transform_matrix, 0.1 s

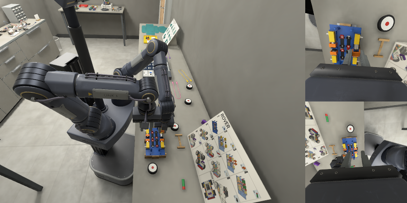R 360 -190 321, 0 0 -100, -94 -33 0, 30. L 418 -44 109, 0 0 -100, 94 34 0, 24. Base. Camera 467 -528 853, -17 68 -71, 96 29 4
right matrix: 0.333 -0.943 -0.003 0.360 -0.943 -0.333 -0.001 -0.190 0.000 0.003 -1.000 0.321; gripper: 0.030
left matrix: -0.335 0.942 -0.001 0.418 0.942 0.335 -0.001 -0.044 -0.001 -0.001 -1.000 0.109; gripper: 0.024
base: 0.000 0.000 0.000

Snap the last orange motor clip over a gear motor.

right matrix: 0.334 -0.943 -0.003 0.360 -0.943 -0.334 -0.002 -0.189 0.001 0.003 -1.000 0.321
left matrix: -0.331 0.944 -0.001 0.417 0.944 0.331 -0.001 -0.044 0.000 -0.001 -1.000 0.107; gripper: 0.000
